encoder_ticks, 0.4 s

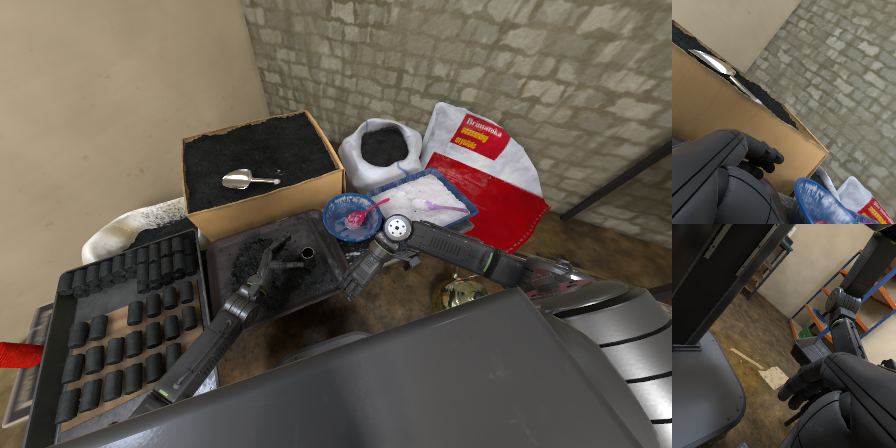R joints 10 50 -42 110 96 -73 -88, 281 -134 109, -10 25 -96, -46 85 27, 53, tips 13 7 105, 18 72 106, 3 72 105, -10 73 102, -23 75 91. L joints 1 29 -45 94 20 13 86, 434 10 136, 18 -98 -11, -98 -18 -6, 81, tips 13 10 103, 18 -89 104, 3 -90 105, -11 -90 102, -24 -88 86. Torso joints 510. Base. Camera 119 -21 718, 53 -16 -84, -29 -96 0
2159,2611,1575,3300,3137,1216,1042,53,13,7,105,18,72,106,3,72,105,-10,73,102,-23,75,91,2061,2378,1541,3115,2271,2191,3021,81,13,10,103,18,-89,104,3,-90,105,-11,-90,102,-24,-88,86,510,0,0,2048

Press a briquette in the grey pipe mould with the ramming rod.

2163,2619,1579,3315,3142,1213,1055,53,13,6,105,18,72,106,3,72,105,-10,72,102,-23,75,92,2057,2382,1548,3136,2274,2173,3020,81,13,10,103,18,-89,104,3,-90,105,-11,-90,102,-24,-88,86,473,0,0,2048
